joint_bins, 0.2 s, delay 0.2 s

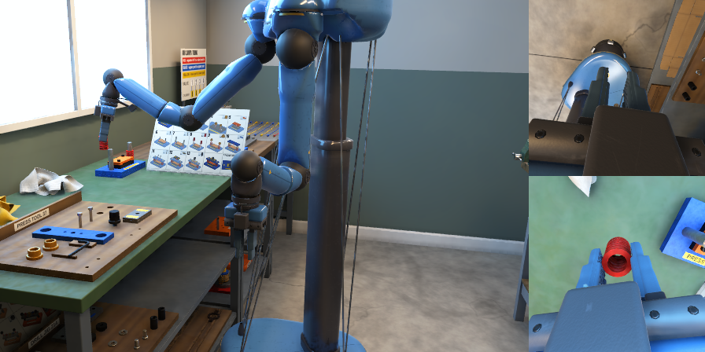R joints 18 39 84 5 -111 -19, 645 -376 1036, 21 2 -98, 6 -100 0, 32. L joints 51 -7 120 0 -113 9, 269 450 878, 0 0 -100, 87 -50 0, 21. Torso joints 712. Base. Camera 516 1606 1376, -24 -94 -24, -97 24 2

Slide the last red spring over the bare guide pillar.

144 137 113 131 132 113 0 128 128 128 128 128 128 56 128 128 128 128
